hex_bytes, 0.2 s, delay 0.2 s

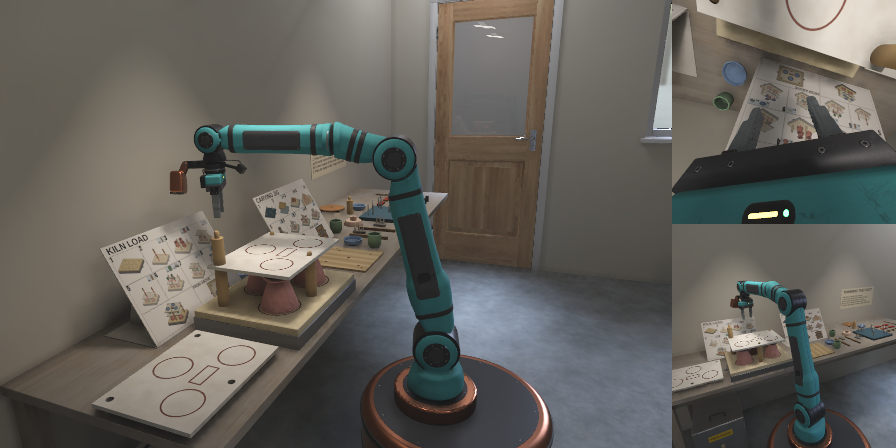R -377 354 1439, 0 100 0, 10 0 -99, 62. Base. Camera 648, -1 27 96, 100 3 0

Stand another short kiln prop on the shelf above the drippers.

7F98128028008008006F27C477B7FF
